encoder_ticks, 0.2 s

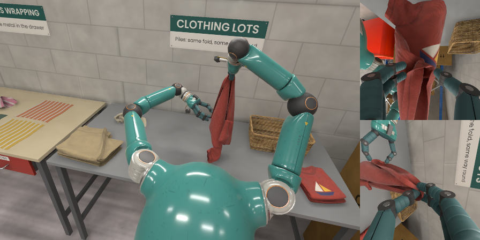R joints 162 47 -66 82 -98 104 -114, 516 -23 524, 78 4 -62, 62 0 78, 0, tips 0 -8 145, 12 1 146, -12 4 146. L joints 116 65 -71 74 -19 76 16, 553 54 269, -26 -89 -38, 96 -28 0, 52, tips 0 35 145, 12 -34 147, -12 -34 147. Torso joints 358. Base. Camera -443 -35 828, 83 21 -52, 27 -96 4
3893,2588,1302,2977,935,3237,748,0,0,-8,145,12,1,146,-12,4,146,3372,2787,1245,2888,1826,2910,2232,52,0,35,145,12,-34,147,-12,-34,147,358,0,0,2048

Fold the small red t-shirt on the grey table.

3893,2588,1302,2977,935,3237,748,0,0,16,130,12,-18,135,-12,-16,136,3372,2786,1245,2888,1826,2909,2233,61,0,43,145,12,-42,147,-12,-42,147,358,0,0,2048
